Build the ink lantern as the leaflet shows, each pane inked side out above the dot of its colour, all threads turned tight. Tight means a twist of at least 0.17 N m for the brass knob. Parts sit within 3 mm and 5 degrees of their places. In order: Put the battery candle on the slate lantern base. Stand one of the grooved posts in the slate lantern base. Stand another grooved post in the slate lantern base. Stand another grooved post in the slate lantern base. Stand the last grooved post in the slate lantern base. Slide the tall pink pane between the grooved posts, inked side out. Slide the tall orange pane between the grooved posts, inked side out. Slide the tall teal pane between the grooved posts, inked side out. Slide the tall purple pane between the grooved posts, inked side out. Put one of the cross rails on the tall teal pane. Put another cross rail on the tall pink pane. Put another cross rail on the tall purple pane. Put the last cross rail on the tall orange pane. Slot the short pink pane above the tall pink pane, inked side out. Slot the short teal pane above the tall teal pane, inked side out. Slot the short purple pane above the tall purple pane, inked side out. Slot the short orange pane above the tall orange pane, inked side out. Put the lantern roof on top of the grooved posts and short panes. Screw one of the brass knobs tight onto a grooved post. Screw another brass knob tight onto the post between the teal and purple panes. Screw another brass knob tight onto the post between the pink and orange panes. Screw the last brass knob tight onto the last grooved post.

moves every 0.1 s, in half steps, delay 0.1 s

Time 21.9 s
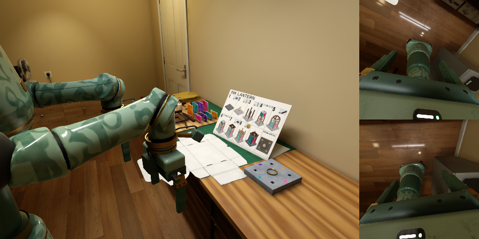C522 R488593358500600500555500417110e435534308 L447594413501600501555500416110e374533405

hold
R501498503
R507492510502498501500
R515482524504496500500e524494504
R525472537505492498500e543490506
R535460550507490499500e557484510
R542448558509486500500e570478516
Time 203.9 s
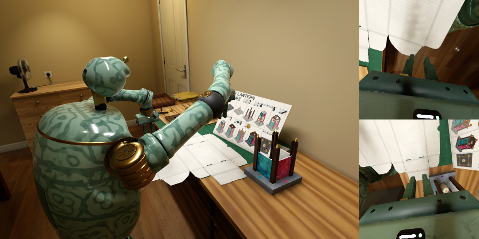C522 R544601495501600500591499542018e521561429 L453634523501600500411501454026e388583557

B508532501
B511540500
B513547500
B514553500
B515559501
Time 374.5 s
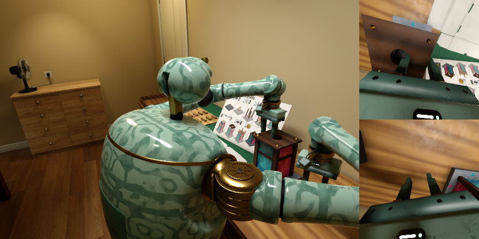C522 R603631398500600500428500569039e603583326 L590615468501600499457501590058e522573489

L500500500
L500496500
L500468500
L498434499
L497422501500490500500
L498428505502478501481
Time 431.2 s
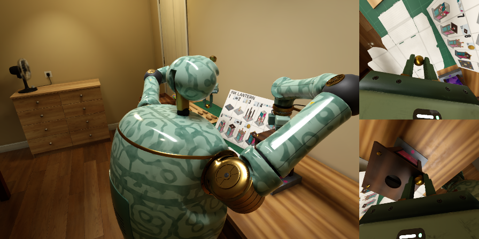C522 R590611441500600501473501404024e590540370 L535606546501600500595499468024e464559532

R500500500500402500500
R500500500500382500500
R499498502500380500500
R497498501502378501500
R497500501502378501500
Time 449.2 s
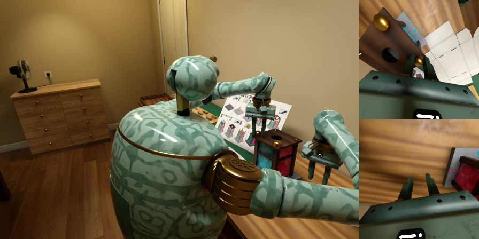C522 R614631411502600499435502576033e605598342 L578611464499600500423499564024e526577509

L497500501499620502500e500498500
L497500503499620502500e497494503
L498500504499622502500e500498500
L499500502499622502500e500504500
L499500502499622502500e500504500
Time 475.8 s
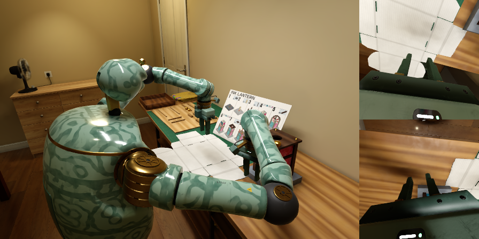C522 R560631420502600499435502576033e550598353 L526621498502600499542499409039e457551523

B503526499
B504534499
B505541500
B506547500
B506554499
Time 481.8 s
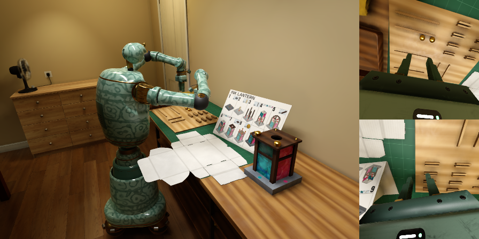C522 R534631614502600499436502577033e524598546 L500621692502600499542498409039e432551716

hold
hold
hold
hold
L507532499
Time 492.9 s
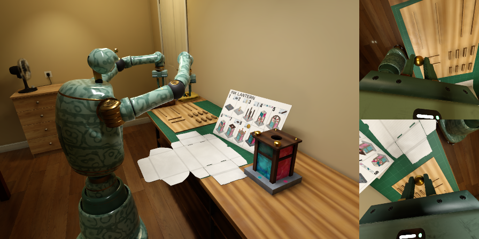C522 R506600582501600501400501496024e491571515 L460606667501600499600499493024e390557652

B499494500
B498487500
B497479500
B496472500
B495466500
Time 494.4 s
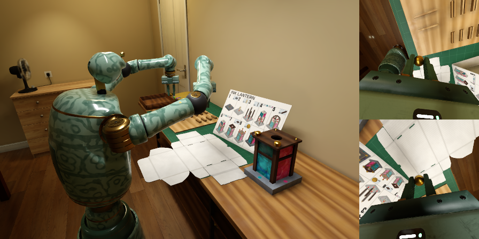C522 R532600519500600501400500496024e517571452 L486606604500600499600499492024e415557589

B491438500
R498498499 B491440500
B491444500
B492448500
B493452499
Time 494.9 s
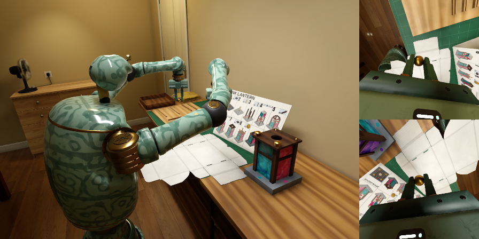C522 R543600492500600501400500496024e528571423 L497606577500600499600500492024e427557560

B493458499
B494464500
L497498501 B496471500
B497477500
B497484500
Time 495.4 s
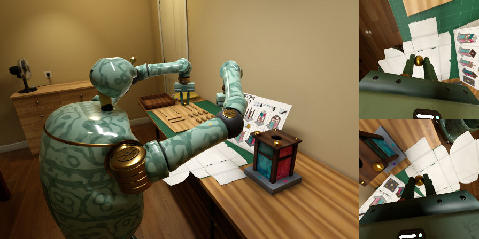C522 R551600472500600501400500496024e535571406 L505606558500600499600500492024e434557543

B498491500
hold
B502498500
B504496500
B507494500
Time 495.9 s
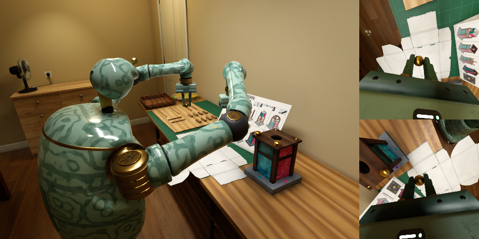C522 R553600470501600501400501496024e537571403 L507606556501600499600499492024e436557540

B509492499
B510490500
B512488500
B514486500
B515484500
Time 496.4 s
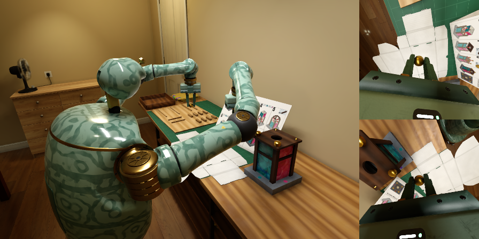C522 R560600468501600501400501496024e545571401 L514606553501600499600499492024e444557538

B516482500
B518480500
B519480500
B520479499
B521478499
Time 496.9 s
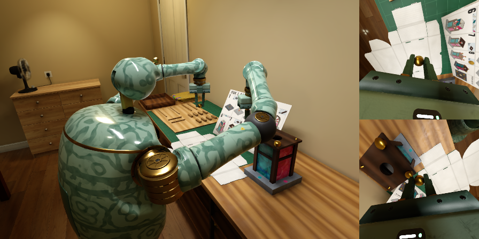C522 R573600464500600501400500496024e559571397 L527606549500600499600500492024e458557534

B522478500
B521478500
B521478500
B521478500
B520478499
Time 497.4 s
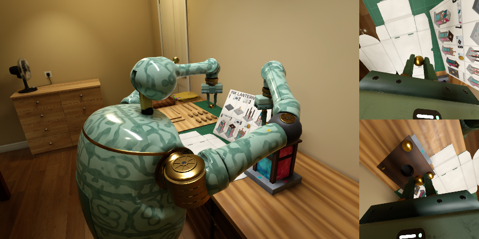C522 R589600459500600501400500497024e574571392 L543606545500600499600499492024e474557530

B520479499
B519480500
B518481500
B517482500
B515484500
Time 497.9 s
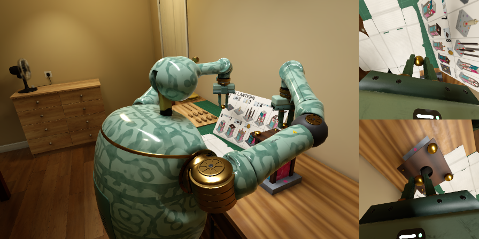C522 R603600455500600501400500497024e588571388 L558606541500600499600499492024e488557526

B513486500
B512488500
B510490500
B508492500
B506493500
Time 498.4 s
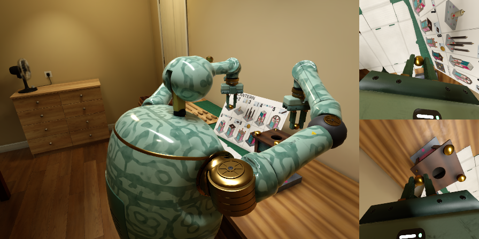C522 R613600452500600501400500497024e597571386 L567606538500600499600500492024e496557523

B504496500
hold
hold
hold
hold
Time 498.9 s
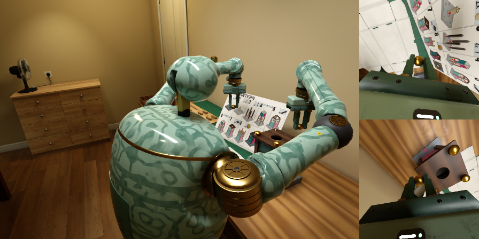C522 R614600452500600501400500497024e598571386 L568606538500600499600499492024e498557523

hold
hold
hold
R493516490498496499500
R490532483498492499500
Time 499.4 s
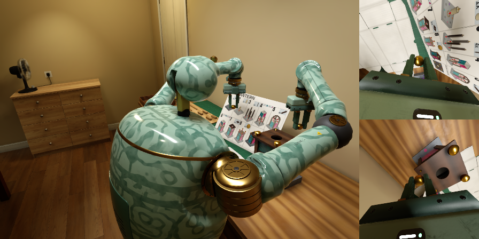C522 R613601452501600501400501496024e598572385 L568606538500600499600499492024e498557523

R493532486
R496518494
hold
R498500499
hold
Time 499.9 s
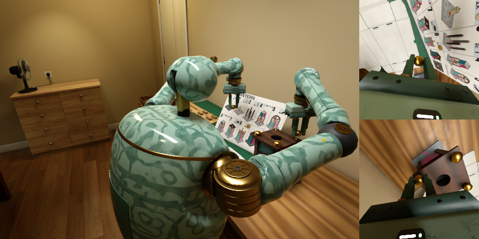C522 R613606450501600500400501493024e600576383 L568606538500600499600499492024e498557523

hold
R499510508
R500520515497500501500
R499520513
R500516504
R498510499
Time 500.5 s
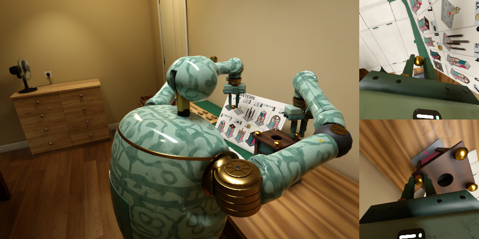C522 R613610452500600499400500493024e599579385 L568606538500600499600499492024e498557523

R498506499501508498500
R498502499500548500500
R500502500500594500500
R500502500500618500500
R500502500500622500500
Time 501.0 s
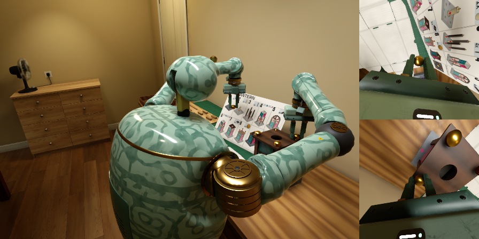C522 R613611452500600499412500548024e599574384 L568606538501600499600499492024e498557523

R500502500498622499500
R500502500498620499500
R500502500498620499500
R500504500498620499500
R500504500498622499500
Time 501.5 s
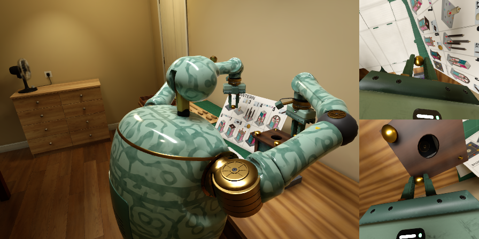C522 R613611453499600500505500600024e598566383 L568606538500600499600499492024e498557523

R502504501498622499500
R503504499497620501500
R503504499498620499500e487464501 Le500500500
R503504499498622499500
R503504499498622499500e489478500
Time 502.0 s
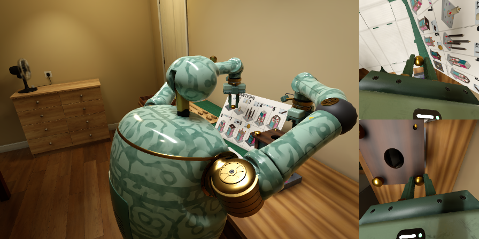C522 R613611453499600501592500539024e595557383 L568606538500600499600499492024e498557523

R501504498497620501500e496494498
R502504496497620501500e503506497
R502504496498622499500e501500498
R501504498498620499500e500500500
R501504498498622499500e498498499
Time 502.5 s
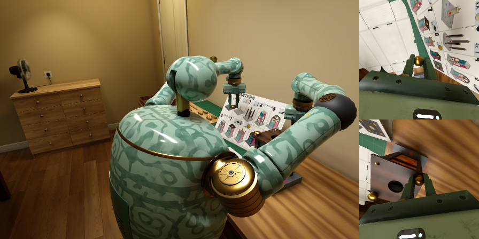C522 R613611453500600501575500434024e594555382 L568606538500600499600499492024e498557523

R502504496498620499500e499498502
R502504496498620499500e500500500
R499504497498620499500e501502498
R499504497498620499500e502504501
R499504497497614501500
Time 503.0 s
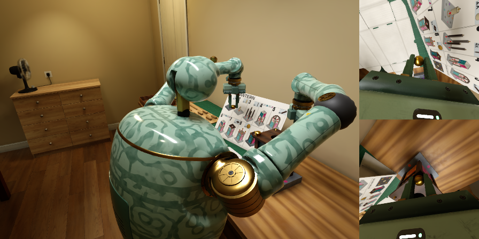C522 R613611452501600501473501404024e594555382 L568606538501600499600499492024e498557523

R499504497500572500500
R499504497500526500500
hold
hold
hold
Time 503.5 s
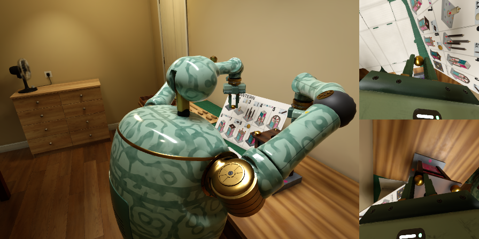C522 R613611452501600501444501417024e593553382 L568606538500600499600499492024e498557523

hold
R500498500500500500500
hold
hold
hold
R501502498500448500510
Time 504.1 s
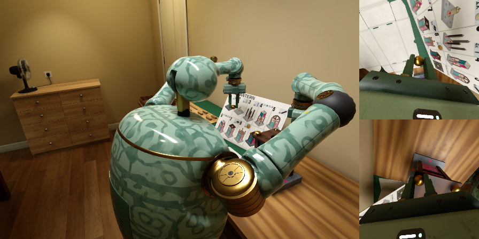C522 R613611452501600501444501417024e593553382 L568606538500600499600499492024e498557523

R500502500500398500500
R500502500500380500500
R498500499500380500500
R498498499502380501500
R497498501502378501500
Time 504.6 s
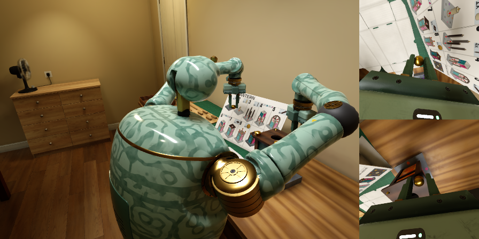C522 R613611452500600501552501415034e597562382 L568606538501600499600499492024e498557523

R499498502503378499500
R499500502501380498500
R498500499500378500500
R498498499500378500500
R497498501502380501500
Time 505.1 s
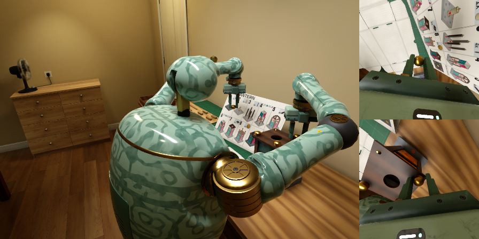C522 R613611453499600501600501499034e599572383 L568606538500600499600499492024e498557523

R496498500500380500500
R496500498500380500500
R498500499503378499500
R498498499503378499500
R499498497501378498500e499508506
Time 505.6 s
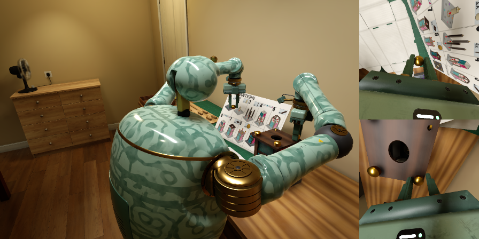C522 R613611453499600500544500590034e599580385 L568606538500600499600499492024e498557523

R498498499500380500500e497502501
R499498497500380500500e500498500
R499498497502380501500e501496498
R499498497502378501500e501498498
R498498499502378501500e500496500
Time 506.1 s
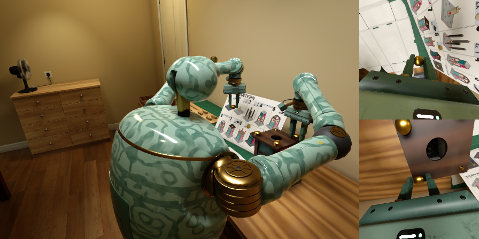C522 R613611452499600499431500572034e599579386 L568606538500600499600499492024e498557523

R498500499501378498500e501500498
R501498498503378499500e502500496
R499498497502388501482e502502496
R499498497500430500500
R500498500500474500500
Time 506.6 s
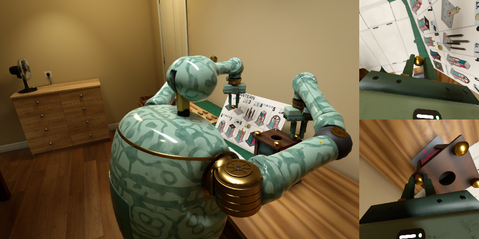C522 R613611452501600500400501494024e599580385 L568606538500600499600499492024e498557523

R500498500
R499498497500508500500
R498498499500550500490
R498500499500596500500
R498500499498618499500
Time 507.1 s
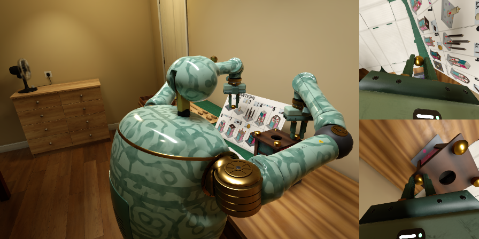C522 R613611452500600499404501528023e599577384 L568606538500600499600499492024e498557523

R498500499498620499500
R500500500500622500500
R500500500500622500500
R500500500500622500500
R500500500498622499500
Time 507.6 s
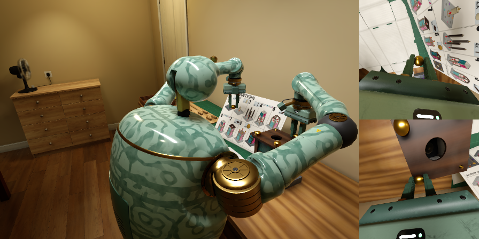C522 R613611453500600500483500599023e598567383 L568606538500600499600499492024e498557523

R500500500498620499500
R500500500498620499500
R500500500500620500500e489462500
R500500500498620499500
R500500500498622499500
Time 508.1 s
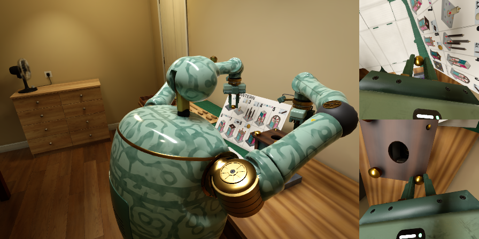C522 R613611453499600500581500559023e596558382 L568606538500600499600499492024e498557523

R503500499498622499500e490480502
R503500499500620500500e497492501
R503500499500620500500e503502499
R503500499498620499500e498498499
R501500498498622499500e500500500
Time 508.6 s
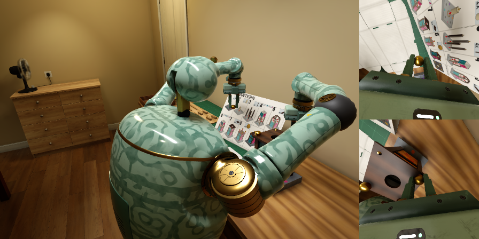C522 R613611453500600501582500443023e594555382 L568606538501600499600499492024e498557523

R501500498500622500500e502500501
R502500496500620500500e501498498
R502500496498620499500e500500500
R501500498498620499500e500502500
R501500498498620499500e497498501
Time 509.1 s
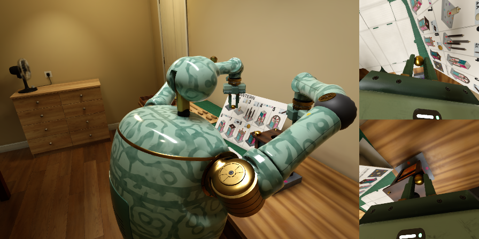C522 R613611453501600500485501401023e594555382 L568606538501600499600499492024e498557523

R502500496498614499500e497496501
R502500496498572499500
R502500496500526500500
hold
R501500498
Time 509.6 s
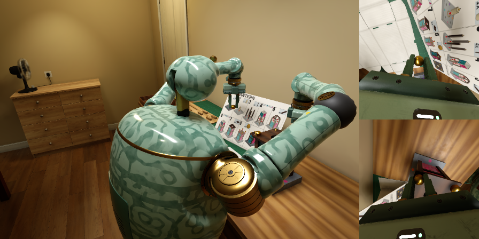C522 R613611452500600501444501417023e594554382 L568606538500600499600499492024e498557523

R500500500500500500500
hold
hold
hold
R500500500500500500500
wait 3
R499500497500492500511
R501500498500448500500
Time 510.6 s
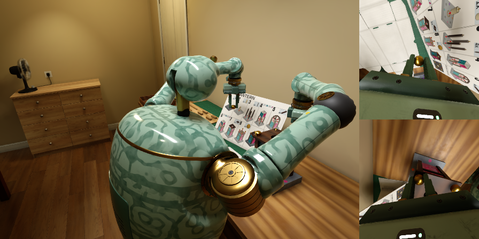C522 R613611452500600500446501416034e594554382 L568606538500600499600499492024e498557523

R501500498500404500500
R500500500502384501500
R500498500502378501500
R500498500501380498500
R497500501501380498500
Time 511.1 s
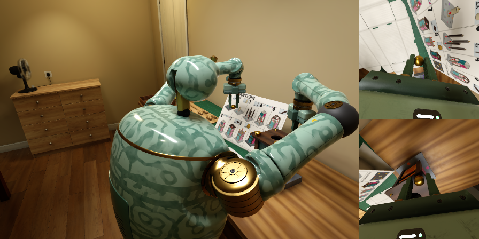C522 R613611452500600501532501405034e598563382 L568606538500600499600499492024e498557523

R497500501502378501500
R498498499502378501500
R498498499500380500500
R498500499500378500500
R497500501500380500500
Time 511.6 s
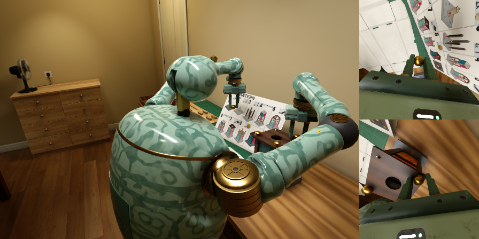C522 R613611453499600501599501488034e599572383 L568606538500600499600499492024e498557523

R497500501501380498500
R498498499503380499500
R498498499502380501500
R498500499500378500500e497518512
R496500498501378498500e499508502
